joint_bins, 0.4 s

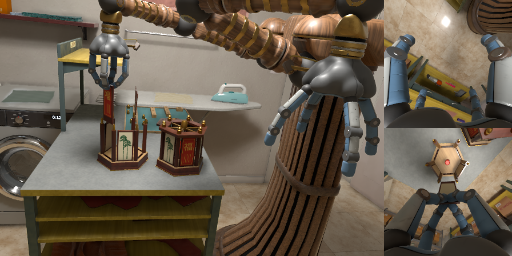R joints -6 104 -94 53 103 -94 -29, 762 186 312, 2 1 -100, 3 100 1, 6, tips 0 -13 174, 11 -3 173, -2 13 173, -14 2 173. L joints 10 110 75 126 -115 -90 -49, 201 656 340, 0 0 -100, 0 -100 0, 195, tips 0 110 179, 110 0 179, 0 -110 179, -110 0 179. Torso joints 328. Base. Camera 511 1218 544, -6 -94 -33, -99 2 10

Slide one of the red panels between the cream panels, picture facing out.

133 116 119 142 124 146 137 0 128 129 127 127 128 127 128 128 128 128 128 128 128 128 128 128 128 128 128 255 128 128 128 128 128 128 128 128 128 128 128 128 127 128 128 128
